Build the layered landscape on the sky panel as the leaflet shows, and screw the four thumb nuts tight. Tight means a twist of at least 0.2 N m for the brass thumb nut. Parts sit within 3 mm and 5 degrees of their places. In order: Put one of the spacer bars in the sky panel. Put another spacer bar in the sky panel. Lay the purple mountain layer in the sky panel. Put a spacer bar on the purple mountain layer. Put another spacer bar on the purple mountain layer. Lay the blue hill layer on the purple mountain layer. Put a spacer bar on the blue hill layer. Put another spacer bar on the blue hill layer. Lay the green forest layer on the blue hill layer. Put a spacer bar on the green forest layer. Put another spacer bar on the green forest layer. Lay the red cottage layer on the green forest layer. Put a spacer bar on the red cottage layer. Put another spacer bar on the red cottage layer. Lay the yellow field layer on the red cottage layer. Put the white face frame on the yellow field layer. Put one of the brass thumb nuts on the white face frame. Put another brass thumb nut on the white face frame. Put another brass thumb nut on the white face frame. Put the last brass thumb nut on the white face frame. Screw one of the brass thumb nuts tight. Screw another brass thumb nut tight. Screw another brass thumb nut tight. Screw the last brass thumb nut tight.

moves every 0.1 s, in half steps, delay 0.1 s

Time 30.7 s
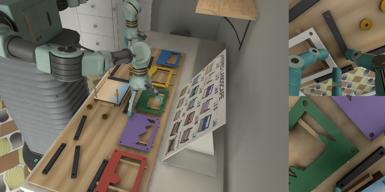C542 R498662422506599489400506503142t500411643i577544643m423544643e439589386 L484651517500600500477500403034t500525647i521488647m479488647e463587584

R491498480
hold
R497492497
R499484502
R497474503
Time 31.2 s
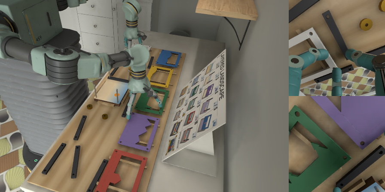C542 R497662419506599489400506502142t500411643i577544643m423544643e438589384 L484651517500600500477500403034t500525647i521488647m479488647e463587584

R497468503
R496474502
hold
hold
hold
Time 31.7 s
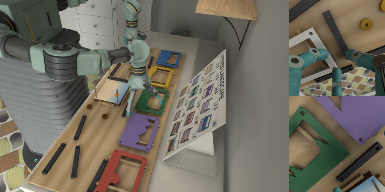C542 R497658420506599489400506502142t500411643i577544643m423544643e438586384 L484651517500600500477500403034t500525647i521488647m479488647e463587584

hold
R495488483499490502500 L497494485500506500500
R491478464500474503500 L496488466500514500500
R481460425501446508500 L496478432500530500500
R473444391504420511500 L495470398500544500500
R467430360504398514500 L494462367500558500500
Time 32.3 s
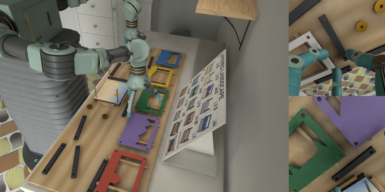C542 R496655414505599490401504487142t500411643i577544643m423544643e434582378 L484649511500600500468500405034t500525647i521488647m479488647e468586577

R462422346507384513500 L494460348500566500500
R462422343506380512500 L493458340500572500500
R463424349507382511500 L492458334500574500500
R467434366507396508500 L492460332498576499500
R472446388508410506500 L495462328498578499500
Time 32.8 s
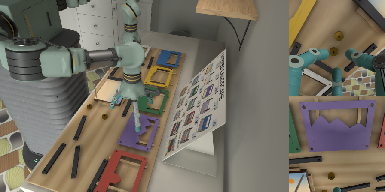C542 R489641385502600496436499423142t500411643i577544643m423544643e420571363 L484642482499600500431500428034t500525647i521488647m479488647e478579549

R478464416505432504500 L493466327498578499500
R485478442503452503500 L493468327498578499500
R490488468502472501500 L493474327498578499500
R494492485 L495478328498578499500
L495488328498578499500e458494322
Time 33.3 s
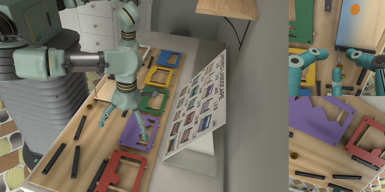C542 R486636371500600500469500405142t500411643i577544643m423544643e416569360 L483637449500600501404500472034t500525647i521488647m479488647e477572516

L494500333498578499500e447510321
L494522348498570499500
L492546373498560499500
L495574414498540499500
L497596453498524499500
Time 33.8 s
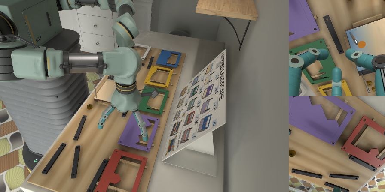C542 R486636370500600500471500404142t500411643i577544643m423544643e416569360 L482640419500600501402499518034t500525647i521488647m479488647e467576486

L498600483
L500592497
L499570502
L497550503
L496530502
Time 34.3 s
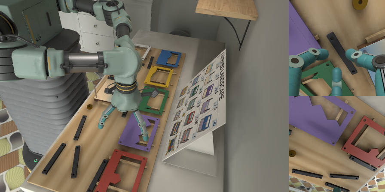C542 R486636370500600500471500404142t500411643i577544643m423544643e416568360 L482657415500600500403500525034t500525647i521488647m479488647e466587483

L497514503
hold
hold
hold
hold
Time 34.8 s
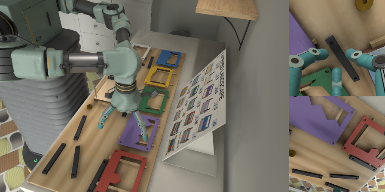C542 R486636370500600500471500404142t500411643i577544643m423544643e416569360 L482660415500600500403500525034t500525647i521488647m479488647e466588483

hold
hold
R498496506
R499496507 L498496506
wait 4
R497498503 L497508503
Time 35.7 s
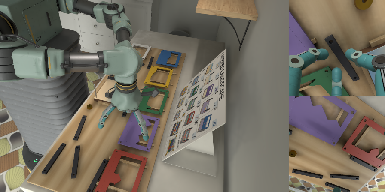C542 R486635371500600500471500404142t500411643i577544643m423544643e416568360 L482660415500600500403500525034t500525647i521488647m479488647e466588483

L497516503
L497522503
L499520504
hold
L497506503
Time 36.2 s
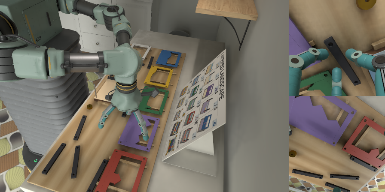C542 R486636371500600500471500404142t500411643i577544643m423544643e416569360 L482664415500600500403500525034t500525647i521488647m479488647e466591483

hold
R497496503
L497498503
hold
Lt500495500i496503500m504502500
L497498503t500494500i495503500m504503500
Lt500494500i495503500m504503500
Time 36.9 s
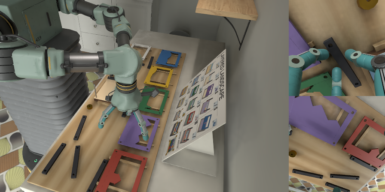C542 R486636371500600500471500404142t500411643i577544643m423544643e416569360 L482664415500600500403500525027t500521647i519489647m481489647e466591483

L497500503t500494500i495503500m504503500
Lt500494500i495503500m505502500
Lt500499499i495503499m505503500
Lt500500499i494504499m505503500
Lm505504499
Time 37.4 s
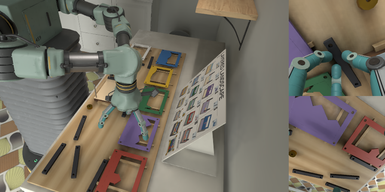C542 R486635371500600500471500404142t500411643i577544643m423544643e416569360 L482664415500600500403500525018t500519647i512491647m487491647e466591483

Li495504499m505504499
L496498505i495504499m505504499
Li495505499m505504499
Li495505499m505505499
Li495505499m505505499
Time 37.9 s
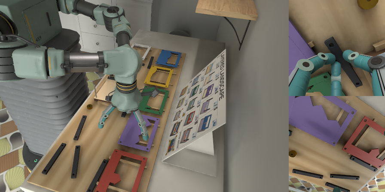C542 R486636371500600500471500404142t500411643i577544643m423544643e416569360 L482664415500600500403500525011t500521648i507494647m492494647e466591483

Lt500493497i494506496m506505496
Lt500491497i493506495m507506495
Lt500490497i492507495m507506495
Lt500491497
hold
Lt500495498i492506495m508505495
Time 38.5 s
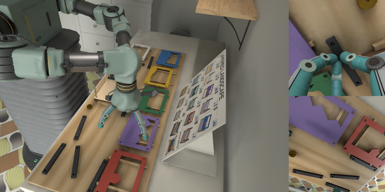C542 R486636371500600500471500404142t500411643i577544643m423544643e416569360 L482664415500600500403500525004t500515646i505496647m494496646e466591483

Lt500494497i491506494m509506494
L497500503t500493497i490507493m510507494
L497486503i489507493m511507493
L497464503t500491496i488508492m512508492
L497420503i487509491m513508491
L496382505498496499500t500489495m514508491
L487360513498476499500t500488494i485509489m515509490
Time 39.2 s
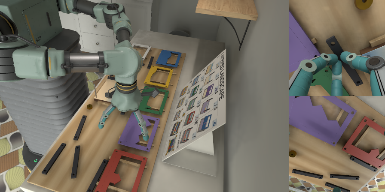C542 R486636371500600500471500404142t500411643i577544643m423544643e416569360 L482655415500600500403500524003t500516646i505497646m494496646e466585483

L476362520500448500500m516509489e505422522
L464386532500414500500t500486493i483510488m517510488e512442536
L454414540499386502500i482511487m518510487
L448444545499368502500t500485492i481511486m519511487
L445464548499360502500t500484491i481512485m520511485
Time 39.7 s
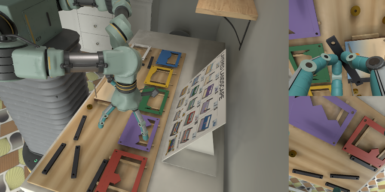C542 R486636371500600500471500404142t500411643i577544643m423544643e416569360 L476635420500600499404500472003t500516647i505497646m494497646e469573491

L447484547502364501500t500483491i480512484m521512485
L448498545502370501500t500482490i479513483m521512483
L454512538500388500500t500481490i478513482m522513483e515534525
L462522531500406500500t500481489i477514481m523513482e514542521
L474526523500436500500t500480489i476514480m524514481e510542513
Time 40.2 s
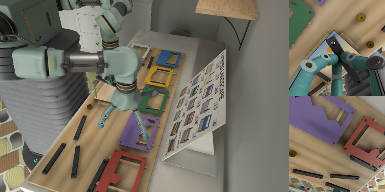C542 R486636371500600500471500404142t500411643i577544643m423544643e416569360 L467635428500600500455500411003t500516646i505497646m494497646e473576498

L485528516502460501500t500479488i475515479m525514480
Lt500478487i475515478m526515478
L495510506i474516477
Lt500477486i473516476m527516477
L497500503t500476486i472517475m528516476
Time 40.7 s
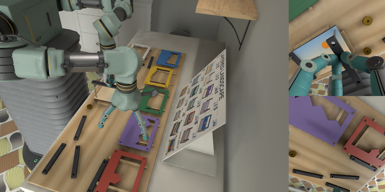C542 R486636371500600500471500404142t500411643i577544643m423544643e416569360 L465638429500600500471500404003t500516646i505497646m495497646e474580499

Lt500475485i471517474m529517474
Lt500475484i471518472m529517473
L497498503498500499500
hold
hold
L497498500
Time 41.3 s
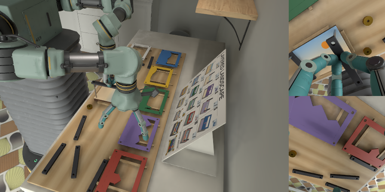C542 R486636371500600500471500404142t500411643i577544643m423544643e416569360 L465639429500600500471500404003t500516646i505497646m495496646e474581499

L498502499
L498506499
L499508502
L499510502
L497510503
L497512503
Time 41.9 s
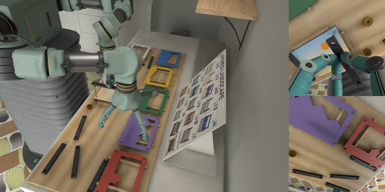C542 R486636371500600500471500404142t500411643i577544643m423544643e416569360 L465640429500600500471500404003t500516646i505497646m495496646e474582499

L497512503
L499512504
L500512503
L499512504
hold
